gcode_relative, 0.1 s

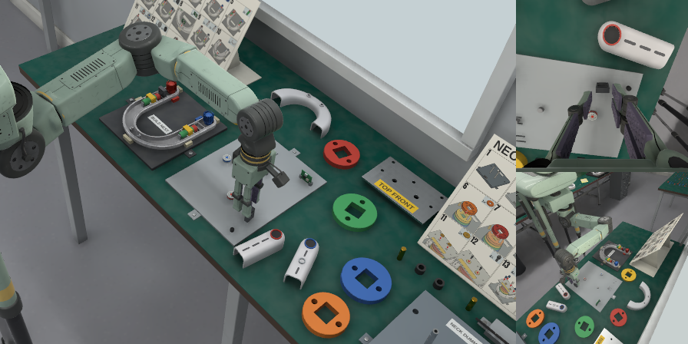R 619 -307 56, 0 0 -100, -98 -21 0, 33. Base. Camera -10 -937 1093, 49 48 -73, 77 -63 10

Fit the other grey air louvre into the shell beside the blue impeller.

G91 G1 X-0.2 Y-0.8 Z-5.0
